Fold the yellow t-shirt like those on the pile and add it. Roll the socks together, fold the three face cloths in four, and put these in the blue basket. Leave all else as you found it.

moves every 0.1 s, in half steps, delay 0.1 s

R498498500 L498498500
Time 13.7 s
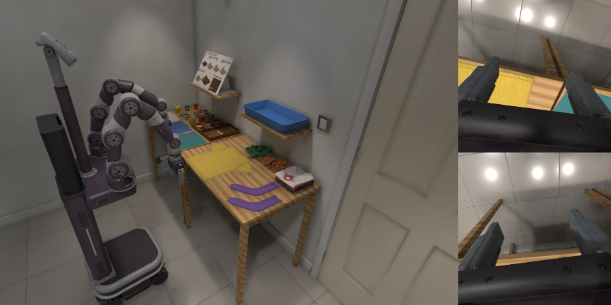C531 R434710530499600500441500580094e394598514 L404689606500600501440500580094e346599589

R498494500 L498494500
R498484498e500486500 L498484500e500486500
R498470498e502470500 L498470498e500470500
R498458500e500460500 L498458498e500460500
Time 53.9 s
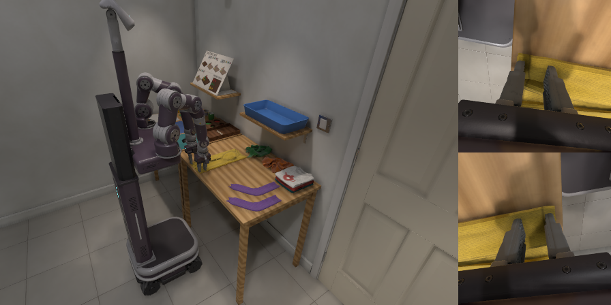C531 R461739593492599512416500447030e453615568 L447737615508599488584500554029e422615618

R498502498
hold
R498502500
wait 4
L498502498
hold
L498502500
R500504500 L500504500
R502504502502500500495 L502502502500500500497
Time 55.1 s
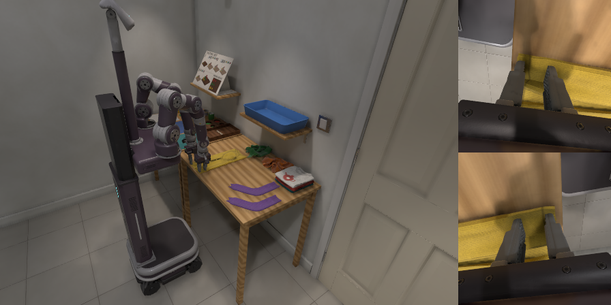C531 R461739593492599512416500447030e454616568 L447738615508599488584500554029e422615618

R502502504 L504502502
R504502504500500500490 L504504502500500500495
R506502503 L504502502
R504502504500500498497 L502502504500500500496
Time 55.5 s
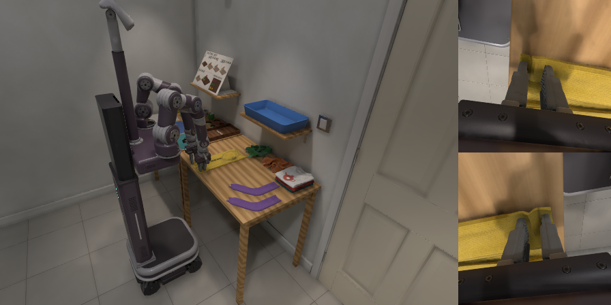C531 R462739593492599512416500446021e454616568 L448738616508599488584500554021e422615618

R504504504 L504504504
R504502502502500500495 L504504502498500500495
R504502504 L504502502
R504504504500500500497 L504502502500500500497
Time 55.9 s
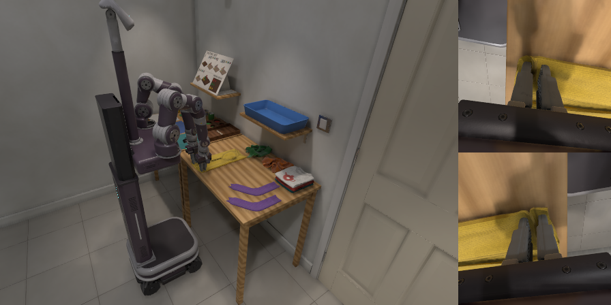C531 R463739594492599512415500447013e455616569 L449738616508599488584500554012e423615619

hold
R502502502500500498497
hold
R500504500502500500495 L500504500500500500495
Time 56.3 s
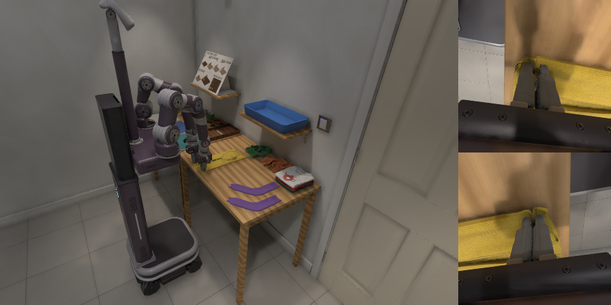C531 R463739594493599512415500447006e455616569 L449738617508599488584500554008e423615619

hold
R500502500500500500500 L500502500
hold
hold
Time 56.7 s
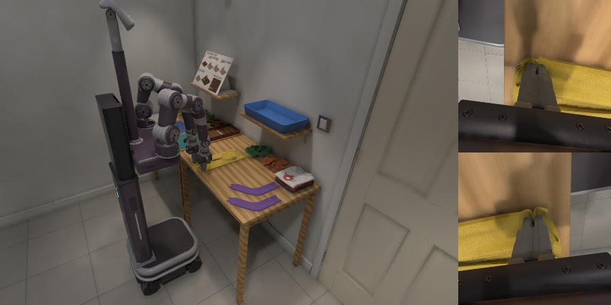C531 R464739594493599512415500447004e455616569 L449738617508599488584500554002e424615619

hold
R500504500
L500504500
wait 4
L500502500
hold
hold
L500504500
hold
hold
hold
L500502500
hold
hold
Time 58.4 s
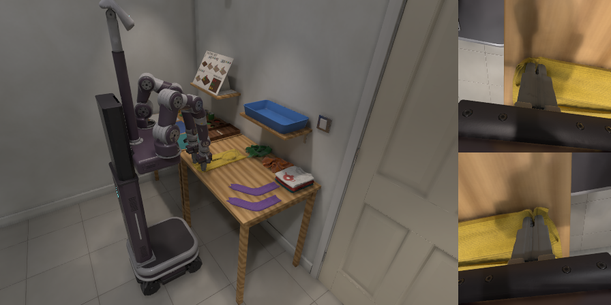C531 R464739594492599512415500447004e455616569 L449738617508599488584500554002e424615619

L500504500
hold
hold
hold
L500502500
hold
hold
L500504500
hold
hold
hold
hold
L500502500
hold
L500504500
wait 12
L500502500
hold
L500504500
hold
hold
hold
hold
R500500500 L500500500
R500490500e500492498 L500490500e500492500
R498478498e500478500 L500478498e500478500
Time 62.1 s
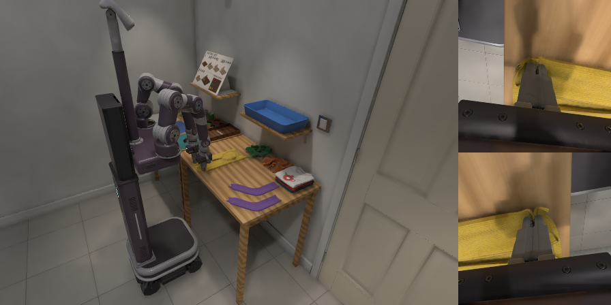C531 R464738594492599512415500447004e455616569 L449738617508599488584500554002e424615619

R498462498e500464500 L500464498e500464500
R498450498e500454498 L498452498e498454500
R498446500e500448500 L498444498e498448500
R498450500e500452500 L498448498e500450500
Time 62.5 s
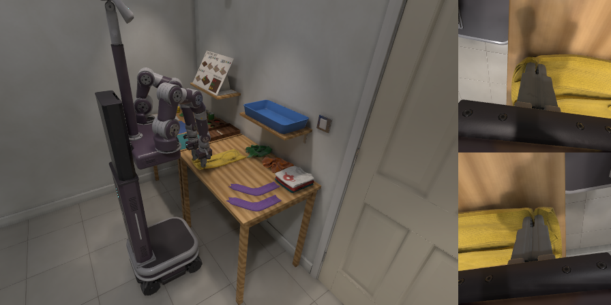C531 R464729594493599512415500447003e455608569 L450729617508599488584500554002e423608619

R500456500e500456500 L500456500e502456502
R500458500e502460500 L500460500e502460502
R500458498e500458500 L500458500e500460500
R498458498e500460500 L498458498e500460500
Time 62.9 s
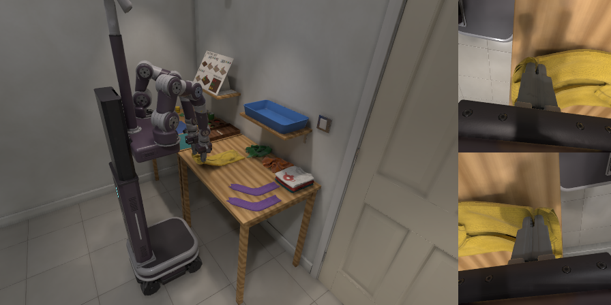C531 R464720594492599512415500447003e455598569 L450719617508599488584500554002e423598619

R498458498e500460500 L498458498e500460500
R498458500e500460500 L498458498e500460500
R500458500e500460500 L498458500e500460502
R500458500e500460500 L500458500e500460502
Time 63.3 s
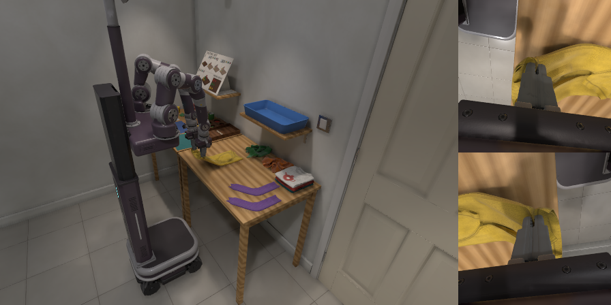C531 R464711594493599512415500447003e455589569 L449710617508599488584500554002e423589619

R498462498e500464500 L498462498e500464500
R498466498e500466502 L498466498e502466500
R498474498e502472502 L498472498e504472502
R498484500e502484502 L500484500e502484502
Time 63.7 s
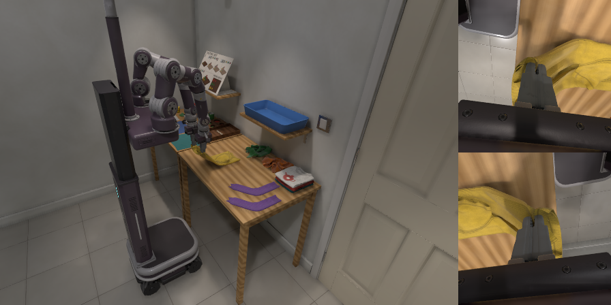C531 R464703594492599512415500447003e455581569 L449702617508599488584500554002e423580619

hold
L498498498
hold
hold
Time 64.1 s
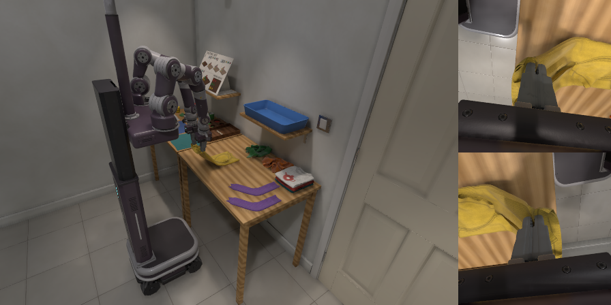C531 R464702595492599512415500447003e455579569 L450701617508599488584500554002e424578619

R500496498 L498496500
R502488500 L502488502
R506478503502500498500 L506478503502500498500
R511462505502500496500 L511462505504500496500
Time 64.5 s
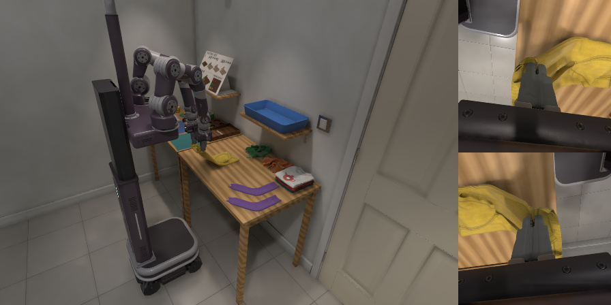C531 R464700595493599512415500447003e455578569 L450699617508599488584500554002e424577619

R515448509503500494500 L515448509503500494500
R517442510503500494500 L515442511504500496500
R517440510504500496500 L517440510504500496500
R517442510504498496500 L519440510504500496500
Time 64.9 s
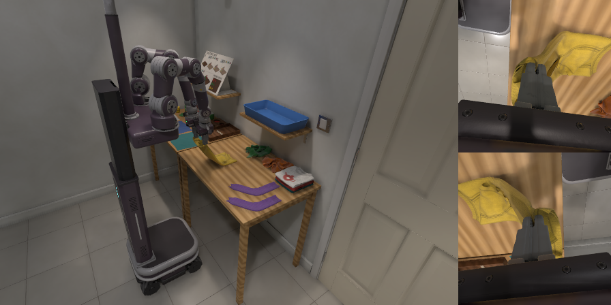C531 R468689597497599515416505447003e454569567 L453688619512599491584495554002e422569619

R517442508501498494500 L519440510504500496500
R515440509501500494500 L515440509504500496500
R515438511504500496500 L515440511504500496500
R515434509504500496500 L515436511502500496500
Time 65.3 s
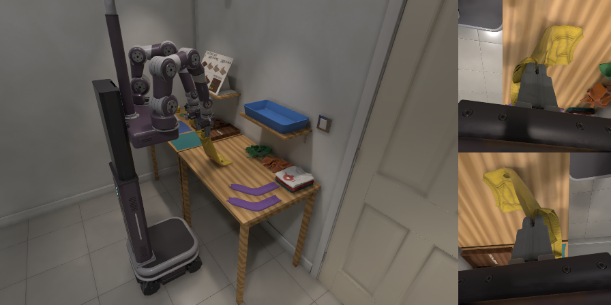C531 R472676599501599517416510446003e453558565 L457675622516599493584490554002e419557619

R515430509502500496500 L517430510502500496500
R513428509502500496500 L519426510
R513424509 L519424510502500498500
R513426509502500498500 L517426510502500498500
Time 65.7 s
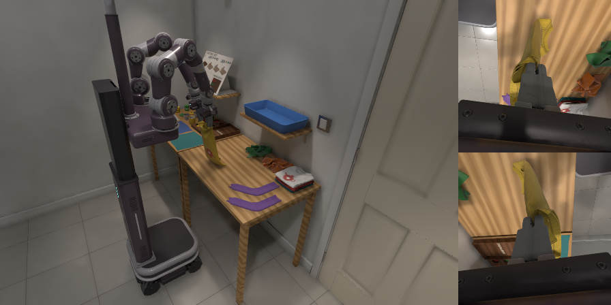C531 R475661601504598519417514447003e450548560 L461660624518598495584487553002e414547618

R513432509502500496500 L515432511504500496500
R513442509502500496500 L513444507
R511456509 L511456505502500498500
R511472509502494498500 L506472503500496498500
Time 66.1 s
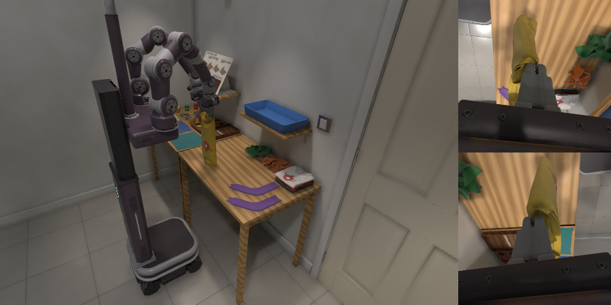C531 R478647603506598520417516447003e446540555 L465646626521598497583484553002e407540617

R511486509500488498500 L502484502500488498500
R509492509498484498500 L496492500498482498500
R505494510498480498500 L494494499498480500500
R503494512498478498500 L490496499498480500500
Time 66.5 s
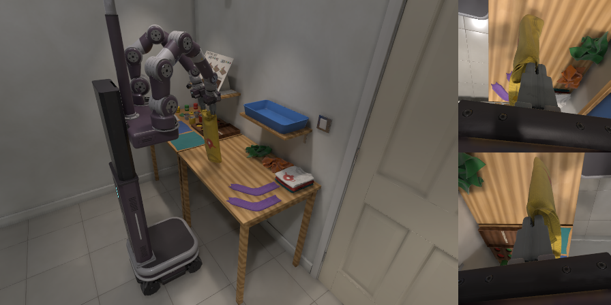C531 R481644606505598520423516439003e447540554 L465643627522597498577484561002e405538616

R501494512498478498500 L488496499498480500500
R501494512498478498500 L488494499496478500500
R501494514498480500500 L486494497496478500500
R500494516498480500500e505506506 L486494497498478500500e496488498
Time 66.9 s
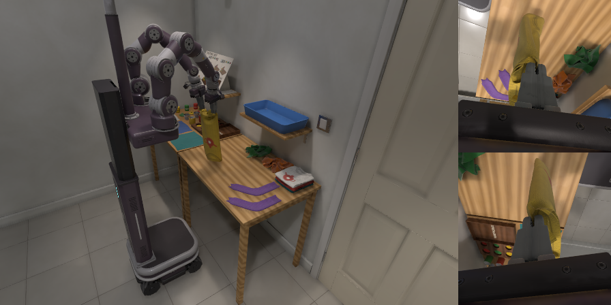C531 R482643608502598518434515426003e448540557 L463642627522597499566485573002e403537616

R498496516498478498500 L486496499498478500500e496486498
R498496516498478498500 L484496500496480500500e492494499
R497498514498480500500 L484496498496480500500e488496497
R497498508498486500500 L490498497e492498499
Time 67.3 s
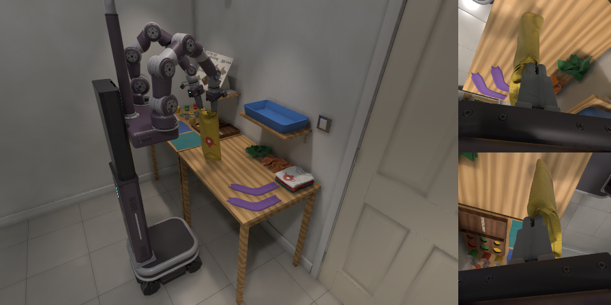C531 R482643612500599516446514417003e450542559 L460642627522597500554487583002e402535615

L496498498500496500500e500498500
L498498498
hold
hold
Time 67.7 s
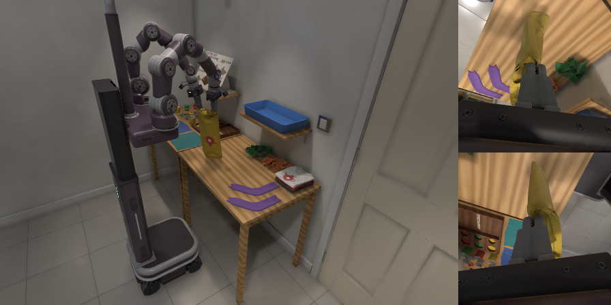C531 R482643613499599516450513414003e450543561 L459642627522598501550488585002e401534615

hold
R498496498
R498496496
hold
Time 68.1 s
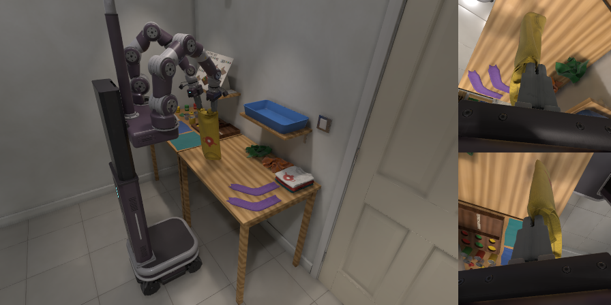C531 R482643613499599516450513415003e450543560 L459642627522598501551488585002e401535615

hold
hold
hold
R497498506498490500500 L492498499500490498500
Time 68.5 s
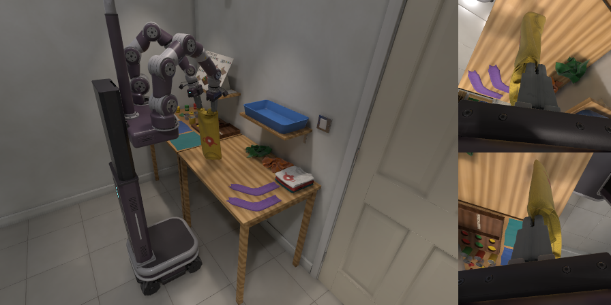C531 R482643613499599516450513415003e450542560 L459642627522598501551488585002e401535615

R495496515498482500500 L486496497498482498500
R496496517498478498500 L484496498496480500500
R494498517498478498500 L486498497496478500500
R494498517498478500500 L488498497498478500500
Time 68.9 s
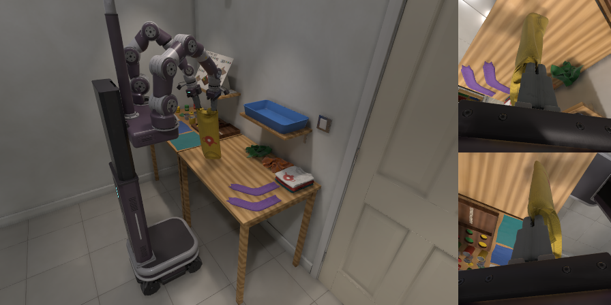C531 R481642616497599513461511409003e451543562 L457641627523597502539489591002e399534614

R496498517498478500500 L488498497498478500500
R495498515498478498500 L490498497496478500500
R495498513498478498500 L492498497496478500500
R493498515498478498500 L492498497498480500500
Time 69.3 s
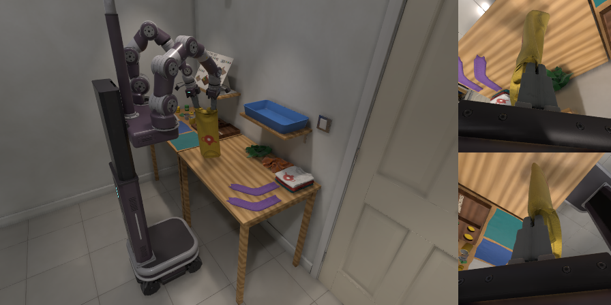C531 R481642620496599511477509403003e452545566 L455641627522597503523491597002e398533614

R493498515498478498500 L491498495498480498500
R493498515498480498500 L493498495498478498500
R493498515498480500500 L494498497498478498500
R493498515498478498500 L496498496498478498500
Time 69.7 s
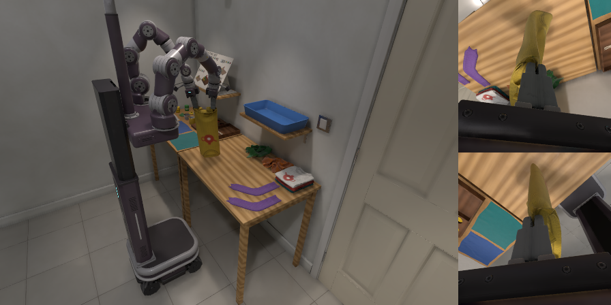C531 R480642623495600508492507401003e452547569 L454641626522597505507493599002e397533613

R493498515500478498500 L494500497498480500500
R493500515500478498500 L493500495498480500500
R491500515498478498500 L493498495498478498500
R491498515498478498500 L494498497498478498500
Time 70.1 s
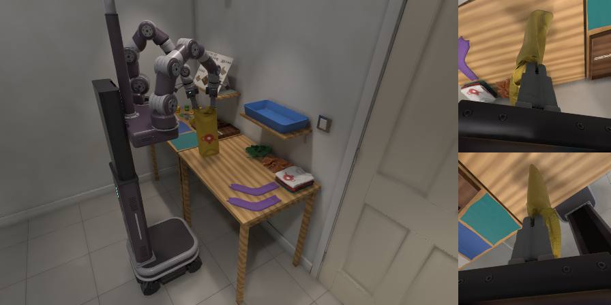C531 R479643627495600505509506401003e452549572 L453641626522597507491495599002e396533613

R491498515500478498500 L494500497498480498500
R491500515500478498500 L496500496498480498500
R491500515498480498500 L496500496498478498500
R492500517498480498500 L496500496498478498500
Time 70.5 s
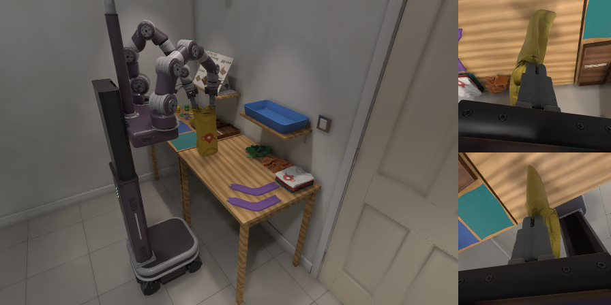C531 R477643631495600503525504403003e452551575 L452642625522597509475497597002e395533612

R490500517498478498500 L496500496498478500500
R490500517498478498500 L496500496498478500500
R487500515498478498500 L496500496498480498500
R487500515500478498500 L496500496498480498500
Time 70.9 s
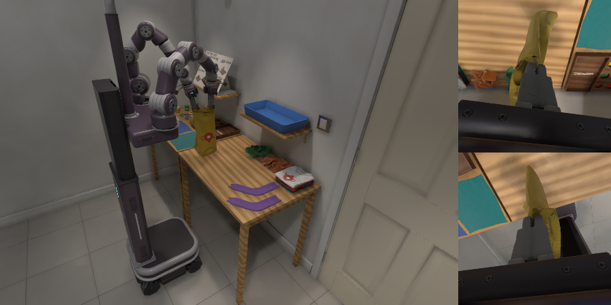C531 R475643635496600500541501409003e451553580 L451642625521597511459498591002e395533612

R489500515500480498500 L496500496498480498500
R491500513500484500500 L498500496500484498500
R493502507500490500500 L498500498500490500500
R496500500500494500500
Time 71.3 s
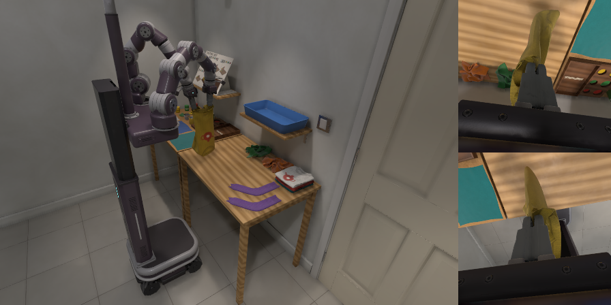C531 R473644638497600498553500415003e451553583 L451642625521597513448500585002e395534611

L500498496500498500500
hold
hold
L498498498
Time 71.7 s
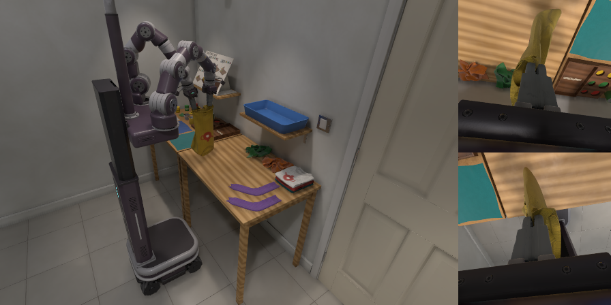C531 R473644639497600498554500416003e451553584 L451642625520597513446500584002e395534611

hold
hold
hold
hold
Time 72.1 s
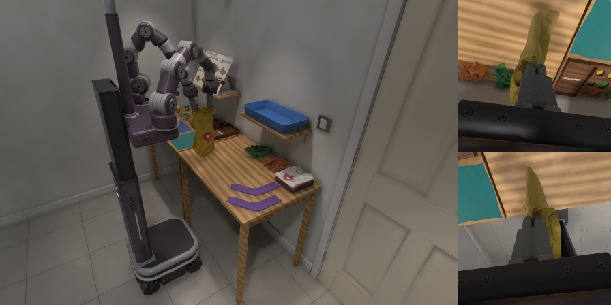C531 R473644639497600498554500416003e451553584 L451642625520597513446500584002e395534611

hold
hold
hold
hold
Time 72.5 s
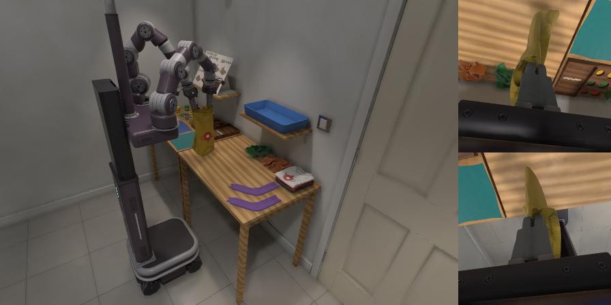C531 R473644639497600498554500416003e451553584 L451642625520597513446500584002e395534611

hold
hold
hold
hold
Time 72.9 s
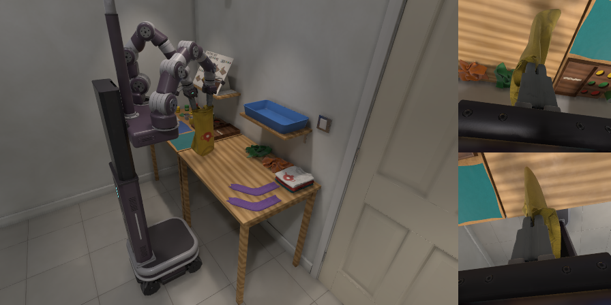C531 R473644639497600498554500416003e451553584 L451642625520597513446500584002e395534611

hold
hold
hold
hold
hold
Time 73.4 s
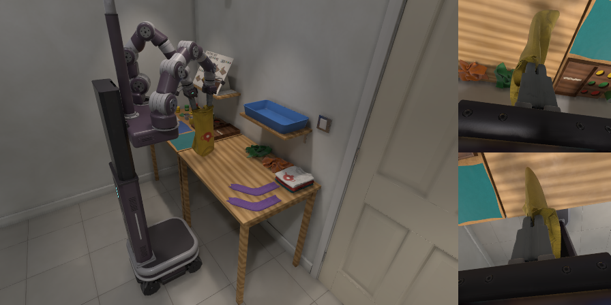C531 R473644639497600498554500416003e451553584 L451642625520597513446500584002e395534611

hold
hold
hold
hold
hold
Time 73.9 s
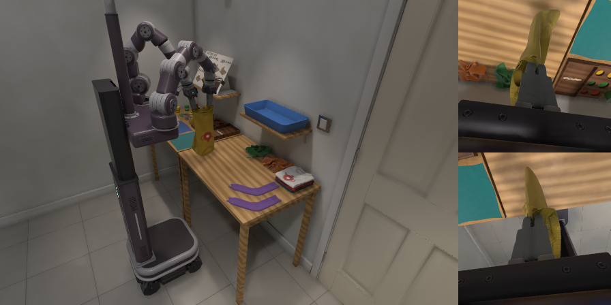C531 R473644639497600498554500416003e451553584 L451642625520597513446500584002e395534611

hold
hold
hold
hold
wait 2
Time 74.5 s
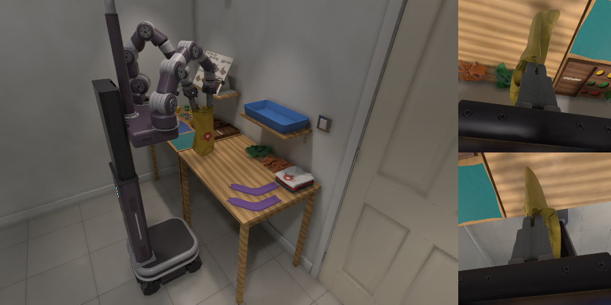C531 R473644639497600498554500416003e451553584 L451642625520597513446500584002e395534611

hold
hold
hold
hold
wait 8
